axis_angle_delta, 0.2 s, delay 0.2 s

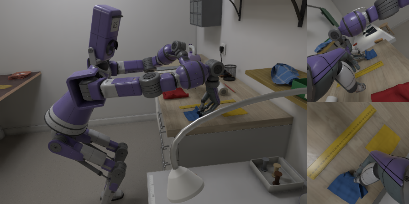R 617 -269 891, -66 -12 -74, 73 13 -67, 0, tips 14 42 124, 22 51 126, 2 47 126, -12 47 122. L 594 -54 983, 5 -23 -97, -21 95 -24, 42, tips 15 -18 124, 21 -75 125, 4 -75 125, -12 -76 121. Base. Camera 367 -1184 1368, 2 91 -40, 100 -6 -8

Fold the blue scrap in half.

right position: -0.7 0.0 1.0; rotation: 0.13 -0.99 -0.06 3.7; thumb: 0.6 3.4 -1.7; index: -0.4 -2.2 -1.0; middle: 0.3 -1.0 -0.6
left position: 0.0 0.0 0.0; gripper: 4.3; thumb: 0.0 0.0 0.0; index: 0.0 -0.1 0.0
base: 0.0 0.0 0.0
